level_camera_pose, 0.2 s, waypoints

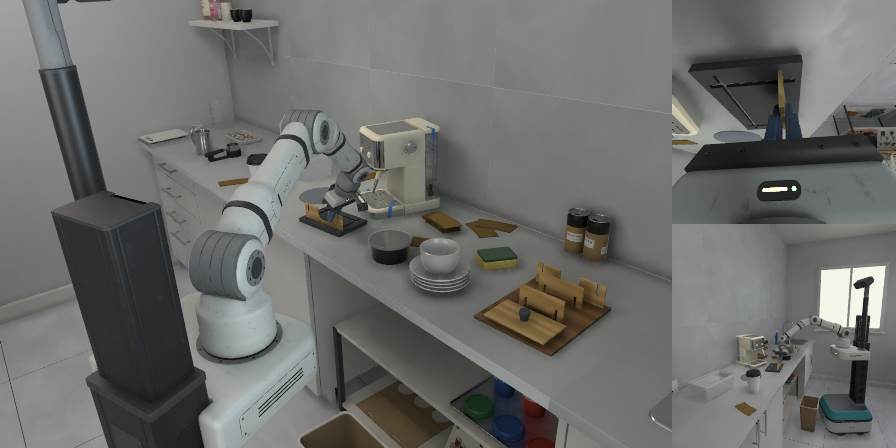R -56 708 1617, -36 85 39, -72 1 -69, 4. Base. Camera 758, -3 41 91, 100 6 0
R486677654464585539428501431004 B500500500

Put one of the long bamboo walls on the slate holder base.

R486677654464585539427501431020 B499500500
